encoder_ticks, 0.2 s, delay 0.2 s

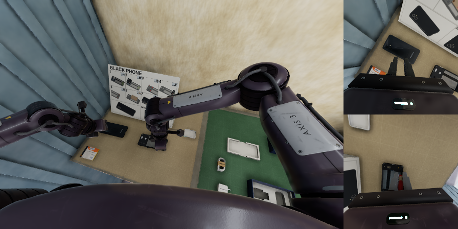R joints 92 -4 -114 93 -66 1 89, 362 78 909, -1 0 -100, -99 -13 1, 10. L joints 95 96 -114 130 -55 -31 -51, 402 382 971, 44 12 -89, 26 -97 0, 17. Torso joints 809. Base. Head 5 54. Camera 128 10 1510, 58 5 -81, 9 -100 0
3091,2000,752,3102,1297,2056,3066,10,3135,3145,748,3525,1427,1694,1466,17,809,0,0,2048,2106,2662

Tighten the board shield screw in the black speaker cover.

3173,1962,672,3129,1396,2118,2553,0,3134,3145,748,3525,1428,1694,1466,17,809,0,0,2048,2107,2662
